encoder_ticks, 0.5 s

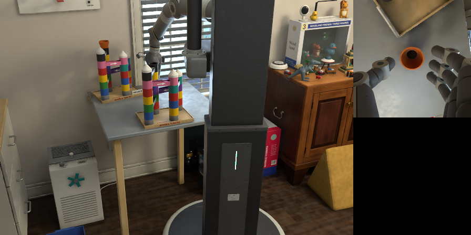R joints -29 85 -8 41 3 60 7, 725 355 805, 2 14 -99, 99 -10 0, 67, tips 0 -46 176, 30 44 178, 0 44 178, -30 44 178. Torso joints 893. Base. Camera -1356 247 1526, 91 -2 -42, -2 -100 -1
1721,3014,1953,2512,2081,2729,2124,67,0,-46,176,30,44,178,0,44,178,-30,44,178,893,0,0,2048

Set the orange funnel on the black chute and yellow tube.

1726,3080,1952,2439,2078,2735,2130,55,0,-41,176,30,34,178,0,39,178,-30,39,178,893,0,0,2048
